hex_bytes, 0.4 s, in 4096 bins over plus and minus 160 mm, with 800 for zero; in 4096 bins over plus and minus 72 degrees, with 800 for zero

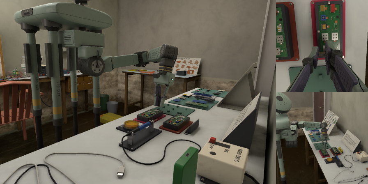R 112 225 827, -14 98 -17, -77 0 64, 13. Base. Camera 289, 1 21 98, 100 -3 0

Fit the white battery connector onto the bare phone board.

72D7267CE8E68DC517E9F800800800
